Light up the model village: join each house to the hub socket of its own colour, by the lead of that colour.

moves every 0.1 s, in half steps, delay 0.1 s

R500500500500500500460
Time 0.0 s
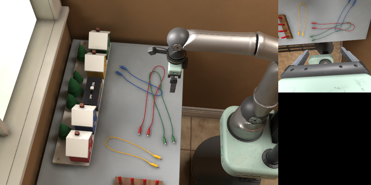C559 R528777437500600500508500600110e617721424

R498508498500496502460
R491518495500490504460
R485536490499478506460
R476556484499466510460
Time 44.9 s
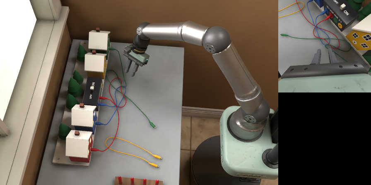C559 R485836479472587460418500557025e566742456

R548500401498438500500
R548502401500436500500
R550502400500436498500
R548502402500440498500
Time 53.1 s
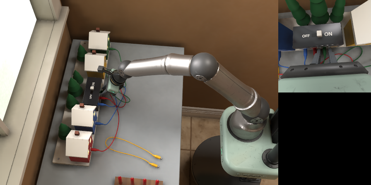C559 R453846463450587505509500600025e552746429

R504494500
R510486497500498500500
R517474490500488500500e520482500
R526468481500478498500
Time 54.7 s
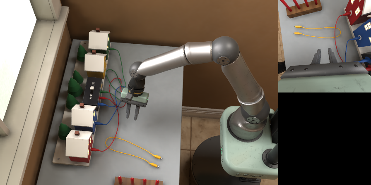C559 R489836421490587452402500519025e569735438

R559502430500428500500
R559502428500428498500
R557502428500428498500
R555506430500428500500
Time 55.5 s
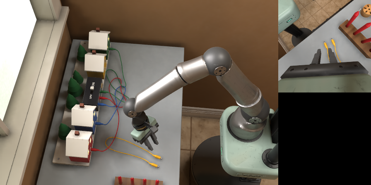C559 R513842389541587472444500417025e560740428

R518536478500462500500
R511524487500476500500
R505510493500490500500
R502502498500498500500
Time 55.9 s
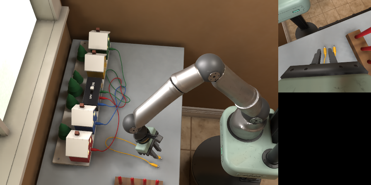C559 R516848386546587481462500407025e556743426

hold
hold
R500510500
R500520500
R500528500
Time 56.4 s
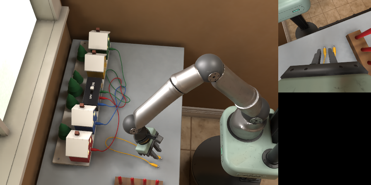C559 R516849386546587481462500407025e555744426

R502532500
R502526500
R500516500500498502500e495504490
R498508500
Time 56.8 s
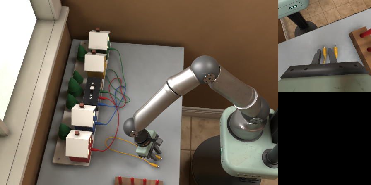C559 R516855386546587481463500407025e553746425

R500502500500500500475
hold
hold
hold
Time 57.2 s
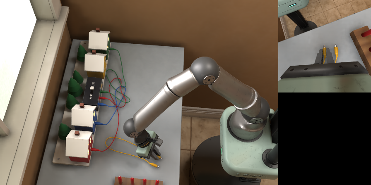C559 R516856386545587481463499407011e552746425

hold
R500492500
R498484502500504500500
R493470513500514500500
R487456526500524500500
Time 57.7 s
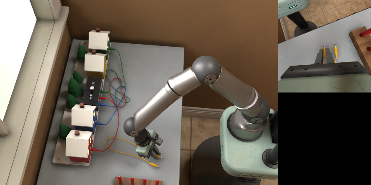C559 R516853387545587480460500408011e553745425

R478442542500540500500
R472438557500552500500
R467446570500560500500
R462458576500566498500
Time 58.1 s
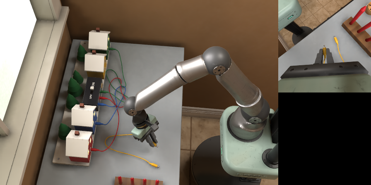C559 R510839399533587465428500431011e564737432

R457472585500568498500
R453486589500568500500
R451496594500570500500
R452500596500570500500
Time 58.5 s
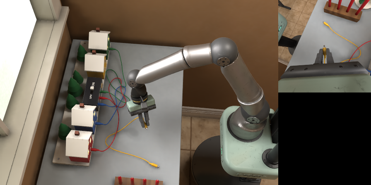C559 R501835417514587453404500471011e568735438

R452502596500568500500
R452502596502568502500
R452502596502568502500
R452502596500568500500
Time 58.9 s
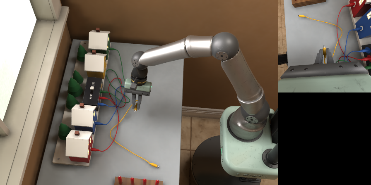C559 R490836438488587453403500525011e570735444

R452504596500568500500e495506509
R451502594500568500500e492506503
R451500594502568500500
R452502598502570500500
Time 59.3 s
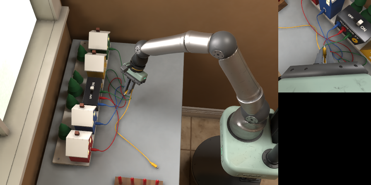C559 R478836463464587467434501575011e568737447

R451502594500568502500
R451502594502568502500
R453506589502566500500
R456508581500560500500
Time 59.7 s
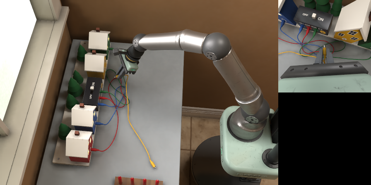C559 R469837482453587487475501597011e564740447

R460516564500548500500
R469524545502534500500
R479530526502518500500
R487532511502508500500
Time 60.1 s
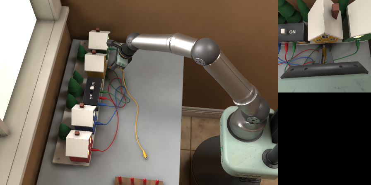C559 R462841495452588503507501600011e556746446

R492526505
R494516499
R498508500
hold
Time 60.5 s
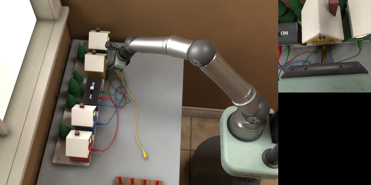C559 R460846496452588505509500600011e552750447

hold
hold
R492500499500500502500
R486500501500500504500
R486500501
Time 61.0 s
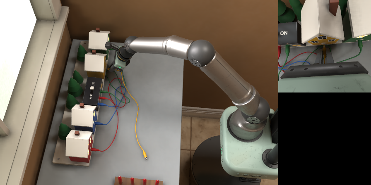C559 R459846496451587505509500600011e552750447

R486498499
R484498500
R482500502500500502500
R482500502
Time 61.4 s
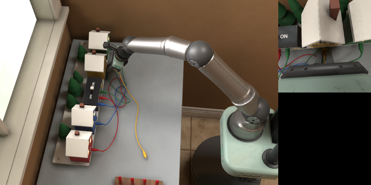C559 R457846496451587505509500600011e551752447

R480500502
hold
hold
R496500500500500504500
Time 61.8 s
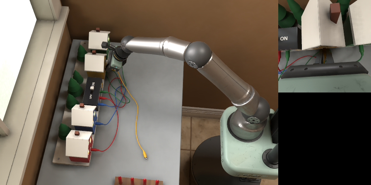C559 R456846496451587504509500600011e549753448

R502500500
R504500500
hold
hold
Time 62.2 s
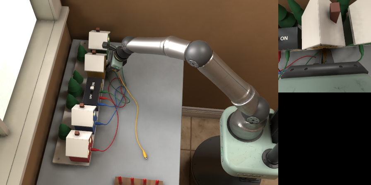C559 R456846496450586505509500600011e551752448

R504498500500500498514
hold
hold
hold
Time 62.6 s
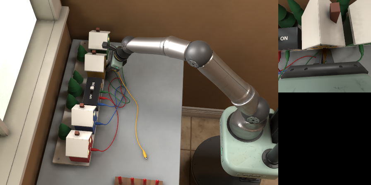C559 R456846496450587505509500600011e550752448

hold
hold
R502498500
R504492500
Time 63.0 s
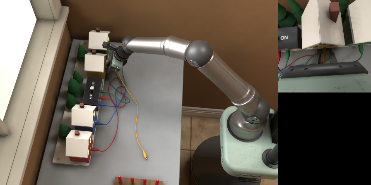C559 R456846496450587505509500600025e551752448

R511480493500496500500
R518468480500488500500e523474490
R526464461500478500500e531468489
R532466440500468500500
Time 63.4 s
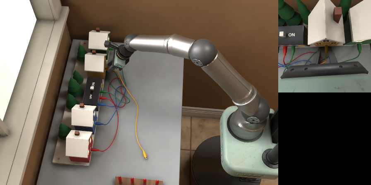C559 R459840493450587501503500600025e554748447

R538472424500460500500
R541484409500452500500
R540494399500448500500
R542498397498448498500
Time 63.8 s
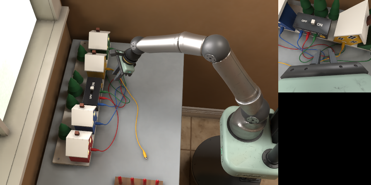C559 R469836472453586483465499594025e565739445

R541500395498448498500
R543502395500448500500
R543502395500448500500
R542502397500448498500
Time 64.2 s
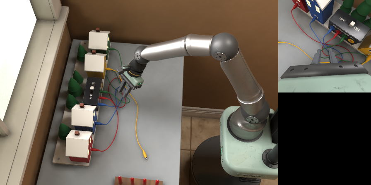C559 R477836451461587468435499576025e570735443

R542502397500448498500
R543500395500448500500e505492475
R544500397500450500500
R543502395500450498500
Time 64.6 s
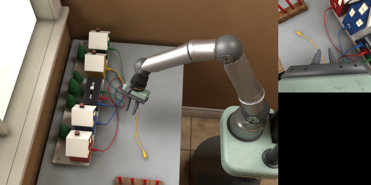C559 R486836427477587456410499545025e572733439

R542502399500448498500
R540504399500448500500
R538512406500450500500
R535524414500452498500
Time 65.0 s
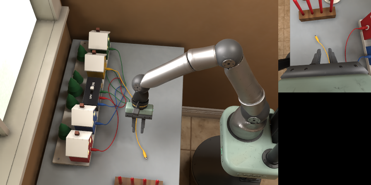C559 R496837402499587451400500501025e570733433

R529536431498458498500
R523542447498464500500
R514538464500472500500
R508528479500482500500
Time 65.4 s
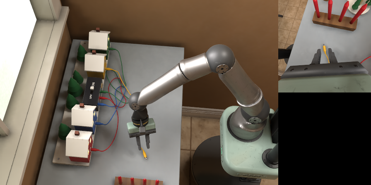C559 R501845390512587452403500475025e565737431

R505518489500490500500
hold
hold
hold
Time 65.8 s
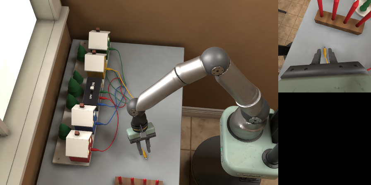C559 R502848388516587453405500469025e561739430

hold
R500508500
R500518500
R500530500
R500534500
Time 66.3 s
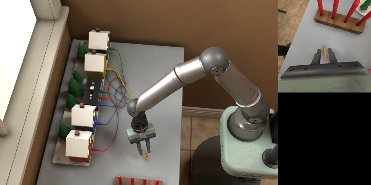C559 R502851388515587453405500469025e559741431

R500526500
R500516500
hold
R500502500500500502475
